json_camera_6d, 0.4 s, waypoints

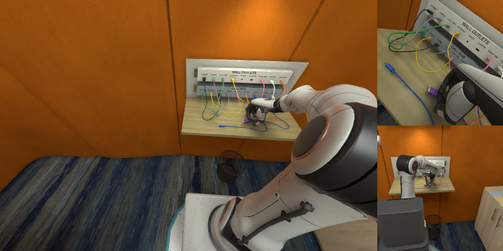R 358 -26 734, -5 65 76, -17 -76 63, 0, tips 24 56 155, 27 76 157, 9 62 98, -14 58 88, -31 56 79. Base. Camera 1418, 0 -67 -74
{"arm": {"position": [0.358, -0.026, 0.734], "rotation": [-0.985, 0.097, -0.142, -0.166, -0.756, 0.634], "gripper": 0.000, "thumb": [0.024, 0.056, 0.155], "index": [0.027, 0.076, 0.157], "middle": [0.009, 0.062, 0.098], "ring": [-0.014, 0.058, 0.088], "little": [-0.031, 0.056, 0.079]}, "base": [0.000, 0.000, 0.000]}

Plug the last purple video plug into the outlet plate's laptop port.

{"arm": {"position": [0.351, -0.039, 0.712], "rotation": [-0.994, -0.106, 0.025, 0.098, -0.762, 0.641], "gripper": 0.000, "thumb": [0.024, 0.059, 0.153], "index": [0.027, 0.073, 0.155], "middle": [0.009, 0.062, 0.097], "ring": [-0.014, 0.059, 0.086], "little": [-0.030, 0.057, 0.078]}, "base": [0.000, 0.000, 0.000]}
